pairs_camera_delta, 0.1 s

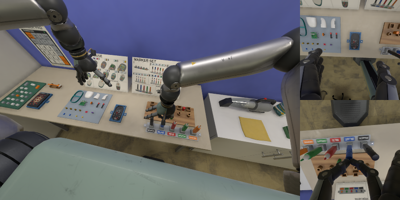R 80 101 581, 1 58 81, -99 -13 11, 0, tips 0 -9 145, 23 102 129, 0 7 147, -23 103 129. L -287 -96 532, 0 58 81, 98 17 -12, 126, tips 0 76 145, 23 -74 147, 0 -74 147, -23 -74 147. Base. Camera 705, 0 -58 -81

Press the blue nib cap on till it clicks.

R: position x=+0 y=+3 z=+5 rotation rx=-0.1 ry=-0.4 rz=+0.3 thumb thumb_x=+0 thumb_y=+8 thumb_z=-4 index index_x=+0 index_y=-2 index_z=+2 middle middle_x=+0 middle_y=-13 middle_z=-7 ring ring_x=+0 ring_y=-3 ring_z=+3 | L: position x=+0 y=+0 z=+0 | base forward=+0 left=+0 turn_left=+0.0
